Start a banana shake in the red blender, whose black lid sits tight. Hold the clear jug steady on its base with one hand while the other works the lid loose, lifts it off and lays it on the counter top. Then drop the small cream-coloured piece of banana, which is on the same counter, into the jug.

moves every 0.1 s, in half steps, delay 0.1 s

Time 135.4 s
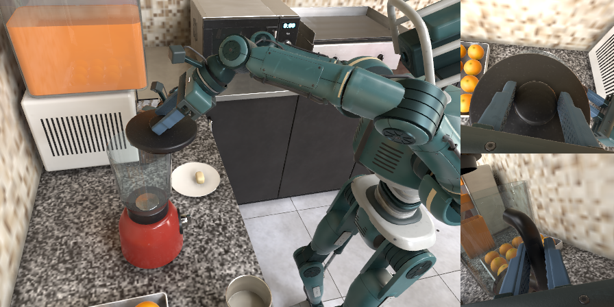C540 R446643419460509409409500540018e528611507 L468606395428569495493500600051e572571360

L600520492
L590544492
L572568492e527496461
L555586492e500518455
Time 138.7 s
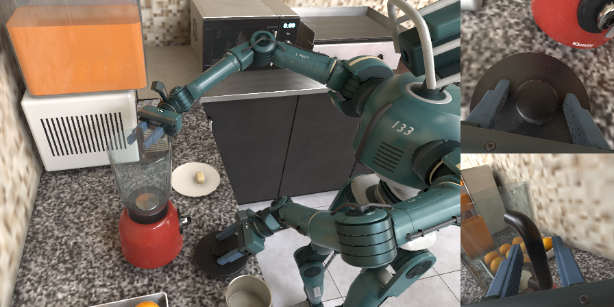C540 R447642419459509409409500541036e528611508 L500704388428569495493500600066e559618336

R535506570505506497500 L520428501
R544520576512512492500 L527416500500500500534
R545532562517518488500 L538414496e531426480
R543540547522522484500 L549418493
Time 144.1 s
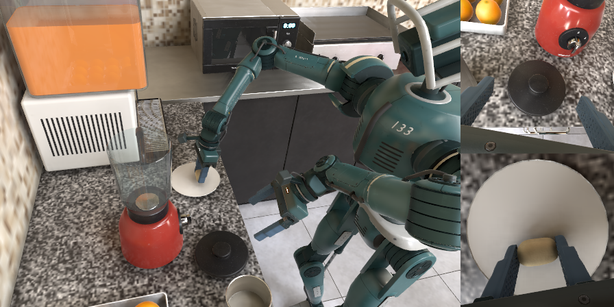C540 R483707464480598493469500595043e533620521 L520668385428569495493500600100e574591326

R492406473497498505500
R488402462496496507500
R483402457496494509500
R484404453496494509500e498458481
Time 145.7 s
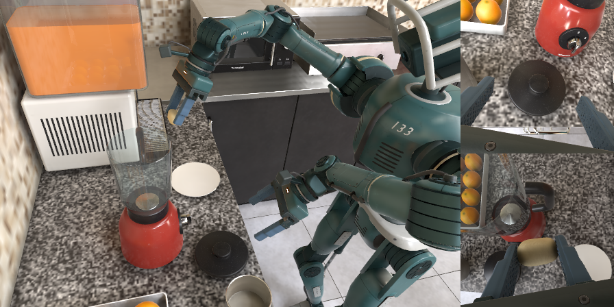C540 R468624425457587476454501589043e533589501 L520668385428569495492500600100e574591326

R466436425496494509500
R460468415496496507500
R455502410499498506500
R458530423
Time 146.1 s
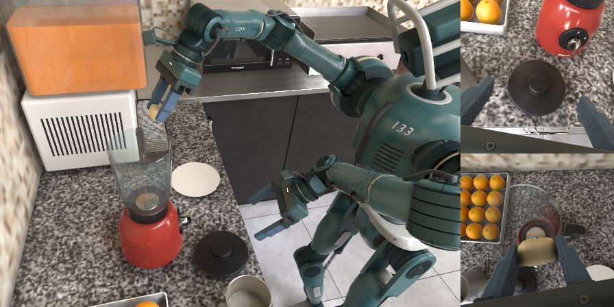C540 R460613407453584473450500587043e532586481 L520668385428569495492500600100e574591326

R465548439497500503500
R475560464
R483566484500500502500
R489560493
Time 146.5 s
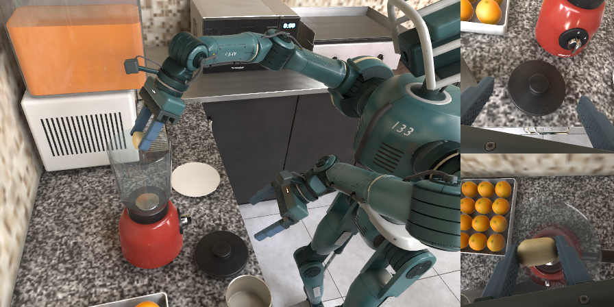C540 R453624396452583472450500587043e531594464 L520668385428569495493500600100e574591326

R495548497
R498528500
hold
R500502502
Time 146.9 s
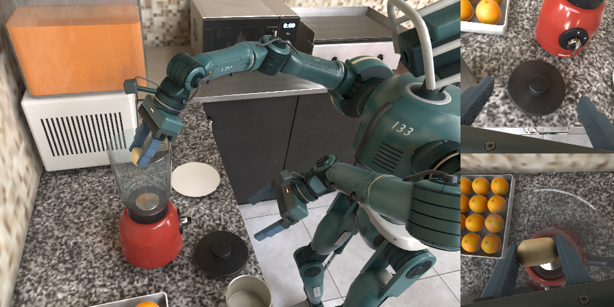C540 R452632395451583472450500586043e529598466 L520668385428569495493500600100e574591326

hold
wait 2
R500500500500500500514
hold
hold
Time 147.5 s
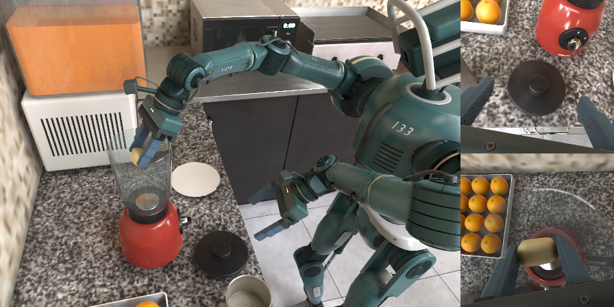C540 R452632395452583472450500587047e529598466 L520668385428569495493500600100e574591326

hold
hold
hold
R502486500
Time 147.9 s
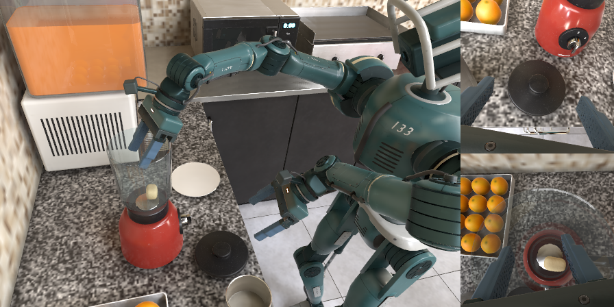C540 R452632395452583472450500587057e529598466 L520668385428569495493500600100e574591326

R507462504
R513434507
R518412512
R534416522500500500540
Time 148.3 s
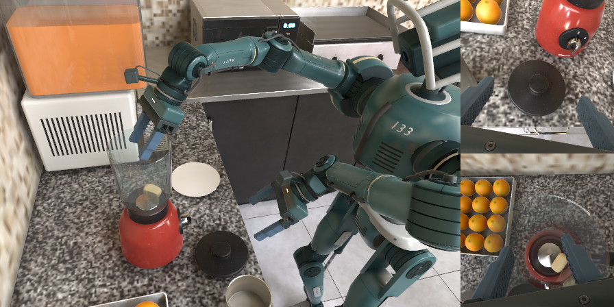C540 R453624396451583472450500587057e530595465 L520668385428569495493500600100e574591326

R555436537500500500540
R570460553500500500538e513452597
R578480561
R582492562
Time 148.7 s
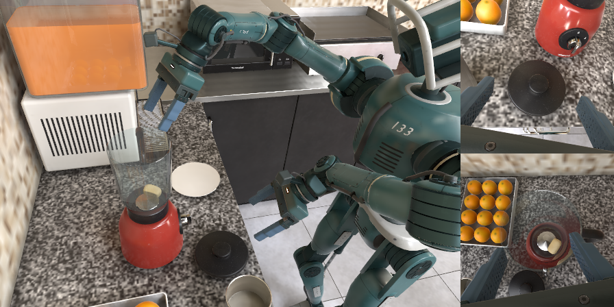C540 R464610404451583472450500587080e533584478 L520668385428569495493500600100e574591326

R580494561
R572494553
R554496541
R534500524
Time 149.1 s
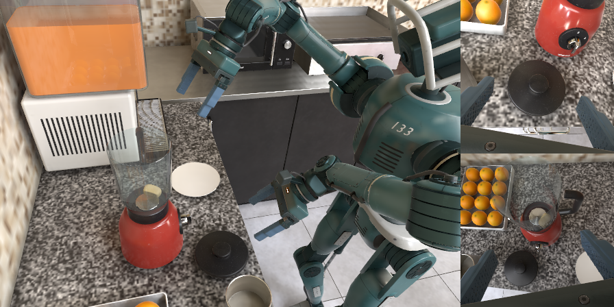C540 R482608416451582472450500587100e538580499 L520668385428569495493500600100e574591326

R514502509
hold
hold
hold
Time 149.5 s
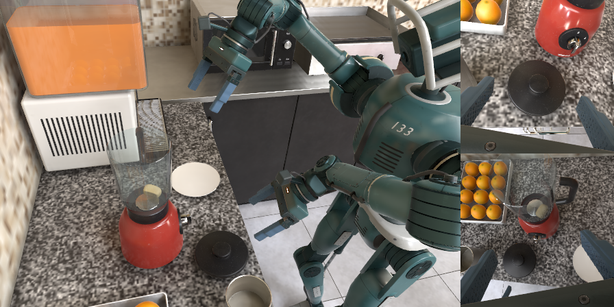C540 R486608419452583472450500587100e540580503 L520668385428569495493500600100e574591326

hold
hold
hold
hold
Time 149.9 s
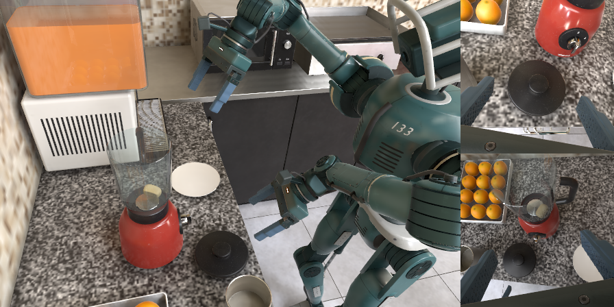C540 R486608419452583472450500587100e540580503 L520668385428569495493500600100e574591326

hold
hold
hold
hold
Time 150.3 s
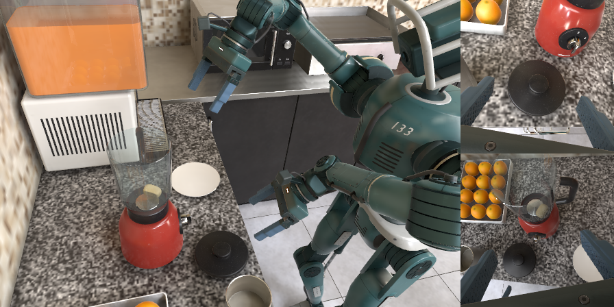C540 R486608419452583472450500587100e539580503 L520668385428569495493500600100e574591326

done
